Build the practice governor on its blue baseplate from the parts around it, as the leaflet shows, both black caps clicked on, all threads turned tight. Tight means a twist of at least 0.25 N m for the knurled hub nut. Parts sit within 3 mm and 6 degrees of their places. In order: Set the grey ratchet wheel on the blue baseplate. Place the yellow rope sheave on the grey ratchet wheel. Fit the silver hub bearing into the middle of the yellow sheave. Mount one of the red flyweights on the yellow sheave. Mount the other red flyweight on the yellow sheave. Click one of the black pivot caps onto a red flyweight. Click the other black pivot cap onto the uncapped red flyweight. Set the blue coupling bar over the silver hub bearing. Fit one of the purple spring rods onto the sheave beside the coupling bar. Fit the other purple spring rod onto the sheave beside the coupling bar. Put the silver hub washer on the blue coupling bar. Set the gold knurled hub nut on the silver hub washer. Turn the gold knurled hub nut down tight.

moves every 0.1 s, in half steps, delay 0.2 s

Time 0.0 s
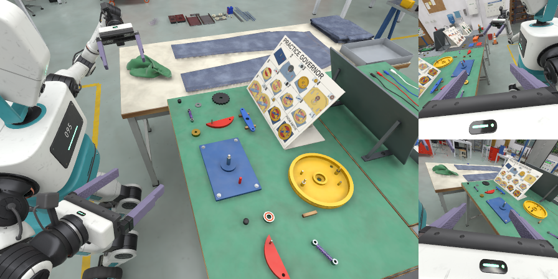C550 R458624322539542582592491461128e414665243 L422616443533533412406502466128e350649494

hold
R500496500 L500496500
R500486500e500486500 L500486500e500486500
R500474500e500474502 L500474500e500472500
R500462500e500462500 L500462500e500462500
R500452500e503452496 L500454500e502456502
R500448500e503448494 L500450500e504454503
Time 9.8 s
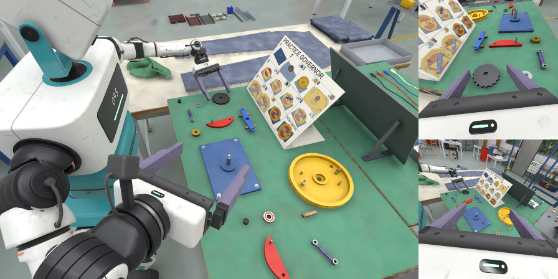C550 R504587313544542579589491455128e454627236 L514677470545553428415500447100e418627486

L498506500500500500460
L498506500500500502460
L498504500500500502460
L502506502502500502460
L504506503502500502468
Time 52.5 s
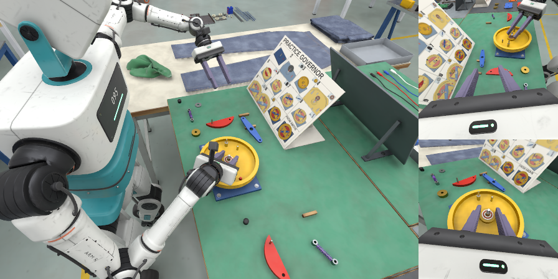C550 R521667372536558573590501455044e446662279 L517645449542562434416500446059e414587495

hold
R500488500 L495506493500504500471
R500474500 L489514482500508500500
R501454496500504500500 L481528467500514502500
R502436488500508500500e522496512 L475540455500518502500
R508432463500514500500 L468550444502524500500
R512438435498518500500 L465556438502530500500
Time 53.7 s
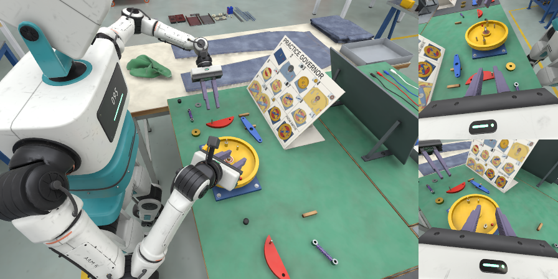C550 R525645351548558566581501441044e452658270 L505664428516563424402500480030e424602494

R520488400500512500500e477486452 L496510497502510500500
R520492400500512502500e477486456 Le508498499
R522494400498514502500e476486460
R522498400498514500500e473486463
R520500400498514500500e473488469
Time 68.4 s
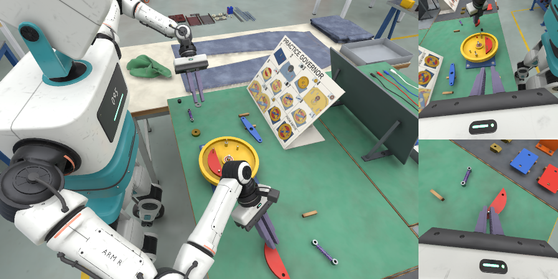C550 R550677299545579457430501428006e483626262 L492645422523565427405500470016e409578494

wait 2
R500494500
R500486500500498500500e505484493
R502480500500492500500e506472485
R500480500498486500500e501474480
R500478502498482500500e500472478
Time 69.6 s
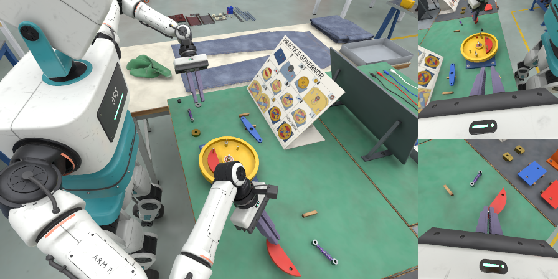C550 R550668301555579473455500411005e482615252 L492645422523565427405500470016e409578494

R498472522498464500500e484480471
R496474524498464500500
R494476527498464500500
R495474530500462498500
R495476532500462498500
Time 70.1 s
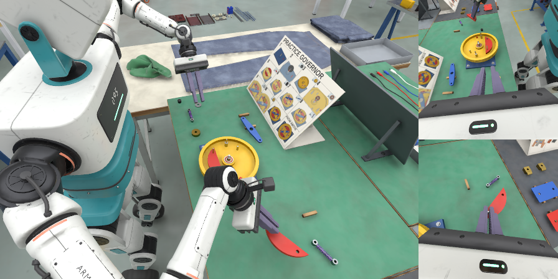C550 R549662307561579491485500401005e477610245 L492645422523565427405500470016e409578494

R493480531500464498500
R493482533498464500500
R492482537498464500500
R492482537500464498500
R490482539500462498500
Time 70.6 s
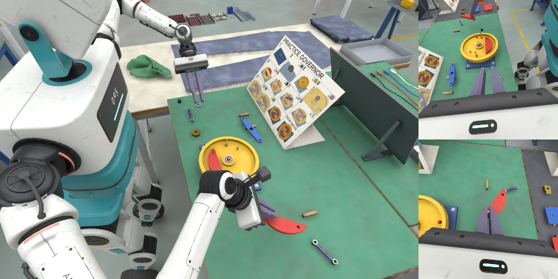C550 R547656317559579515525500403005e474607240 L492645422523565427405500470016e409578494

R490484539500462498500
R490488539500464500500
R489488541500464500500
R489488543500464498500
R489490541500464498500
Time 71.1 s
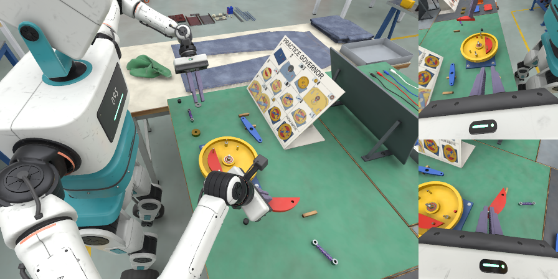C550 R544653327551579534555501416005e473605239 L492645422523565427405500470016e409578494

R489492541498462498500
R489492543500462498500
R489492541500464498500
R489492541501464496500
R488494539501464496500
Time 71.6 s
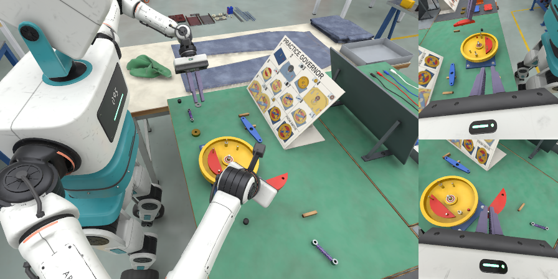C550 R541652339535579550581501441005e477604242 L492645422523565427405500470016e409578494

R488496539500464498500
R488498537500464498500
R490498537500464498500
R488500535500464498500
R489500533500462498500
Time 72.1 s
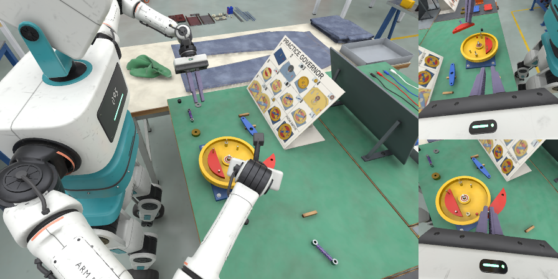C550 R538651350516579559596501473005e483606250 L492645422523565427405500470016e409578494

R489500531500462498500
R491500531502464498500
R491502529502464498500
R492504525500464498500
R492504523500464498500
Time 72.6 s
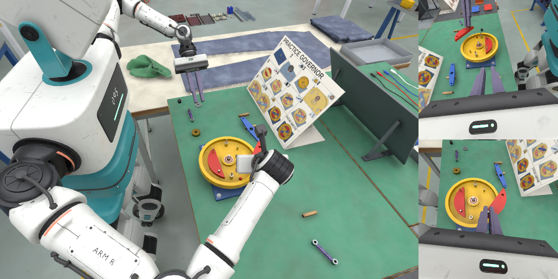C550 R535652358494578562600501509005e490608261 L492645422523565427405500470016e409578494

R493504521500464498500
R493506517500464498500
R494506515500464498500
R494506511500464498500
R495506507500468500500
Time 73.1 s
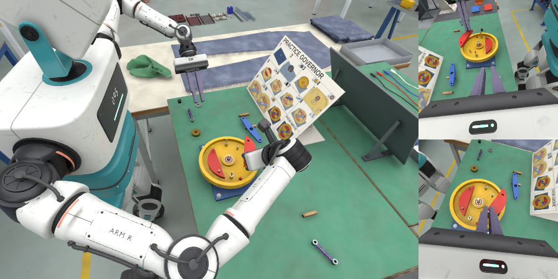C550 R533654364473579555590500543005e496607276 L492645422523565427405500470016e409578494

R497508506500472500500e514486551
R497506504502476498500e513484543
R500502500502480498500 Le496504501
R500502500500488498500
R500500500500492500500
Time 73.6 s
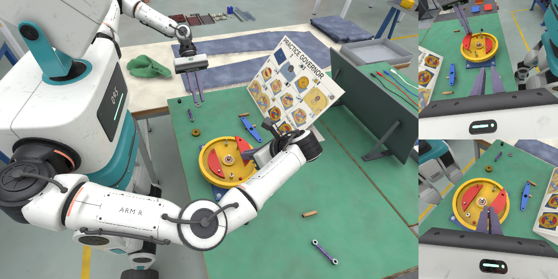C550 R532656365459579547575500566005e499604289 L492645422523565427405500469016e409579494

R500502500
R500506500
hold
hold
hold
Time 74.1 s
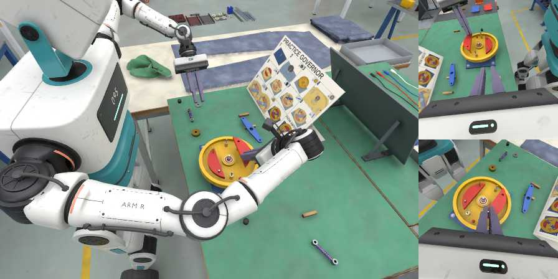C550 R532657365458579545573500568005e499604291 L492645422523565427405500470016e409579494

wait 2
R500500498502498500500
R501502496504496501500
R500504498504496501500
R500506500
R500508500
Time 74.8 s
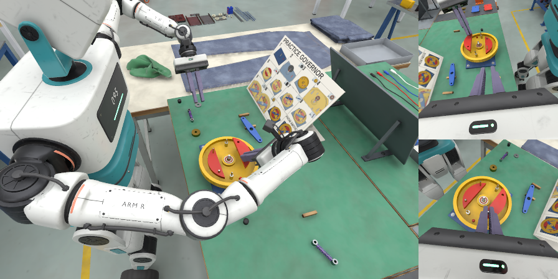C550 R532658365457578545571500570005e499605292 L492645422523565427405500470016e409579494

R502508500
R500508500
R500508500
R500508498
R500508500
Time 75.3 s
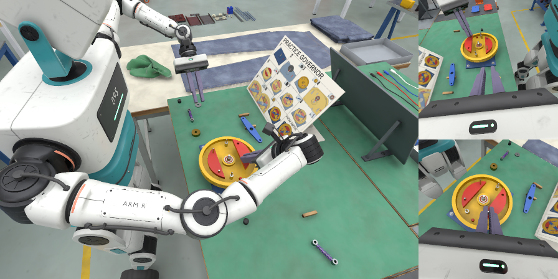C550 R532661365457578545571499570005e499606293 L492645422523565427405500470016e409579494

R500508500
R500506500
R500506500
R500508500
R500508500
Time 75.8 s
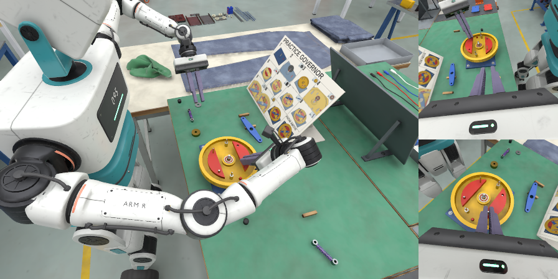C550 R532663365457578545572500570005e499607293 L492645422523565427405500470016e409579494

R500508500
R500508500
R500508500
R500506500
hold
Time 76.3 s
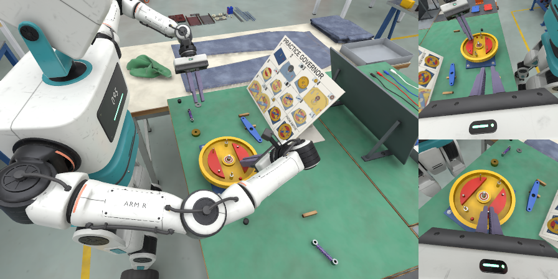C550 R532666365457578545571500570005e499608294 L492645422523565427405500470016e409579494

hold
R500500500500500500511
hold
hold
hold
hold
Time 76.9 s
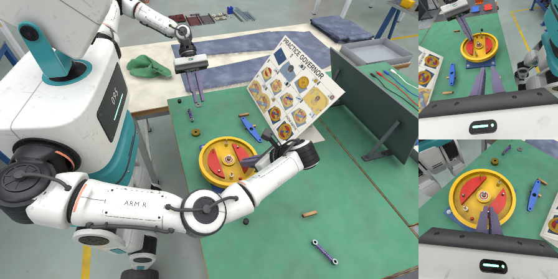C550 R532666365457578544571500570016e499608294 L492645422523565427405500470016e409579494

hold
hold
R500486500
R500472498500502500522
R501462494502508502500
R500462486503514505500
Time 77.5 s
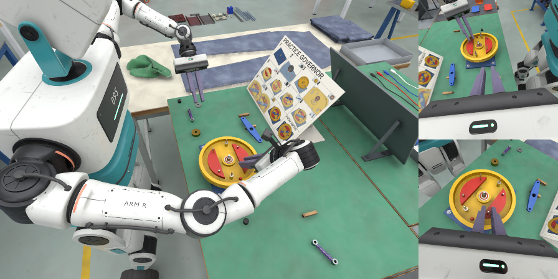C550 R532664365457578545572500570016e499607293 L492645422523565427405500470016e409579494

R499474457507524505500
R499490429511532508500
R498504409511532508500
R498512400511530506500
R496520398509528506500 L500500502
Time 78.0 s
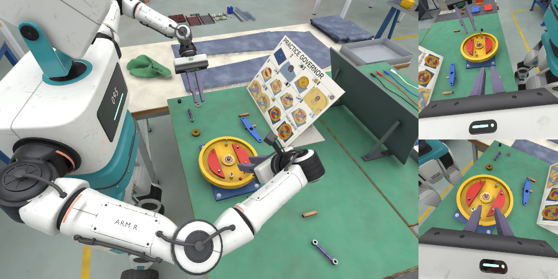C550 R532658353464573558585499553038e493610269 L492645422523565427405500470016e409579494

R496524400509528506500
R497530402511528506500
R497534406511528506500
R499532429510528504500
R499528453508524501500
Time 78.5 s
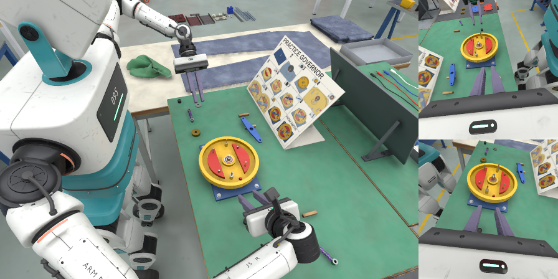C550 R532665325479566572596500528038e475616245 L492645422523565427405500470016e409579494

R500522476506518501500e470500475
R501512492504510501500
R500506498502504500500
hold
hold
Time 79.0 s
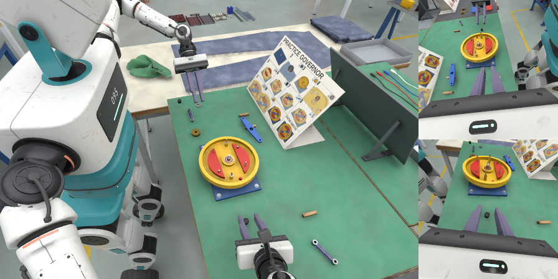C550 R532670316492561579599500511038e467617239 L492645422523565427405500470016e409579494

hold
hold
R499506504
R501514508
R500524512
R500530514500502500500
